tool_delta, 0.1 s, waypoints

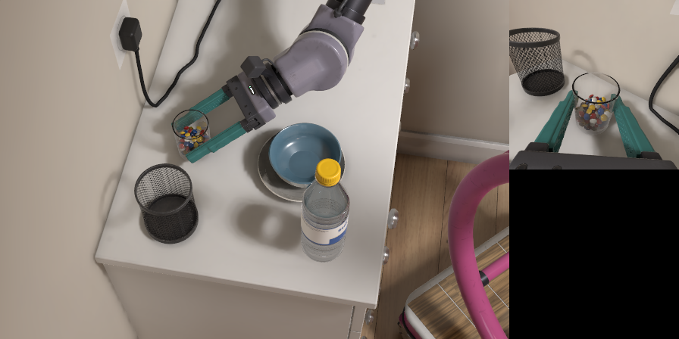R -144 1039 685, -86 35 -38, -40 0 91, 53. Camera 1933, -3 86 52, 100 4 0

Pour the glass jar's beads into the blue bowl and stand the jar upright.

R500500500500500498490
